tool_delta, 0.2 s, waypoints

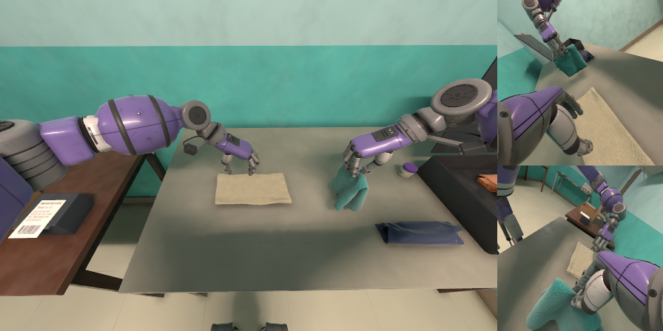R 288 352 284, 0 100 0, -100 0 9, 4, tips 15 28 124, 22 47 125, 2 46 126, -12 47 121. L -27 416 340, 2 100 0, -100 2 0, 52, tips 15 -13 124, 21 -80 126, 4 -80 126, -12 -81 122. Base. Head 0 49. Camera 519, 0 75 66, 100 0 0

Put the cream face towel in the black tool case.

R500500500500500500497t504535486i497483491m503491495r500500500 L501477537500500499500t500500500i500500500 B500500500
